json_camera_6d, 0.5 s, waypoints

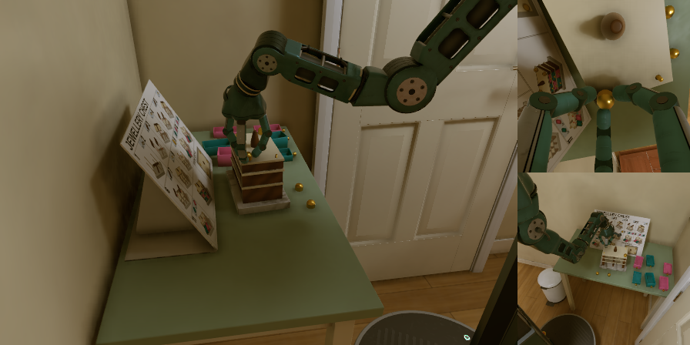R -29 -45 847, 2 87 49, 79 29 -55, 24, tips 0 -19 151, 18 11 152, -18 11 152. Base. Camera 1331, -1 -87 -49
{"arm": {"position": [-0.029, -0.045, 0.847], "rotation": [0.618, -0.395, 0.679, 0.786, 0.290, -0.546], "gripper": 0.024, "thumb": [0.000, -0.019, 0.151], "index": [0.018, 0.011, 0.152], "middle": [-0.018, 0.011, 0.152]}, "base": [0.000, 0.000, 0.000]}

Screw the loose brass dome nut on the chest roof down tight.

{"arm": {"position": [-0.027, -0.043, 0.848], "rotation": [0.405, -0.453, 0.794, 0.914, 0.193, -0.357], "gripper": 0.015, "thumb": [0.000, -0.017, 0.152], "index": [0.011, 0.006, 0.153], "middle": [-0.016, 0.009, 0.152]}, "base": [0.000, 0.000, 0.000]}
